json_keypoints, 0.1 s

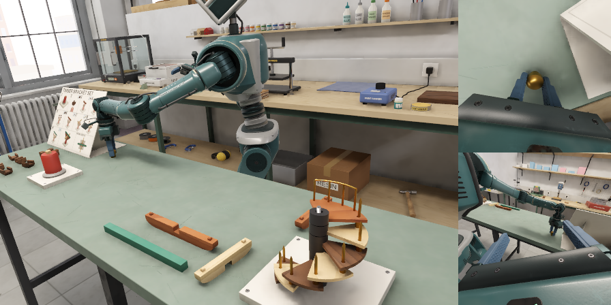R 325 -194 275, 17 98 -7, 92 -13 36, 110. L 569 175 23, 0 -1 -100, 28 -96 1, 31. Base. Camera -206 1443 498, 19 -92 -35, -98 -17 -8
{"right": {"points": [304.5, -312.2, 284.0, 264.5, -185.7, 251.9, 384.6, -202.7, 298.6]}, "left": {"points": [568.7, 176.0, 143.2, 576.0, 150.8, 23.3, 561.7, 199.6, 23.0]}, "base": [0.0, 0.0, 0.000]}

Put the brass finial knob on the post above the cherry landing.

{"left": {"points": [568.6, 177.3, 156.2, 574.4, 157.9, 36.3, 563.4, 195.3, 36.0]}, "base": [-0.1, 0.1, 0.000]}
